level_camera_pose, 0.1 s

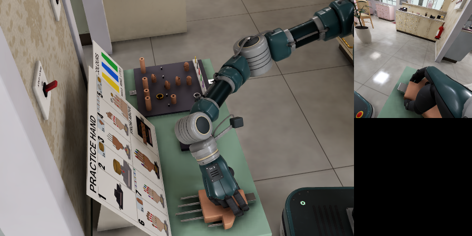R 106 893 628, 41 91 7, 15 0 -99, 46, tips 15 16 124, 23 77 125, 6 77 125, -10 40 65, -21 39 59. Base. Camera 905, -4 69 72, 100 6 0
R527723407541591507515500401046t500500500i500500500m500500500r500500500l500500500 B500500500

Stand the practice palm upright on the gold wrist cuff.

R527723407541591506515500401030t502529493i499485497m499486496r500500497l501500497
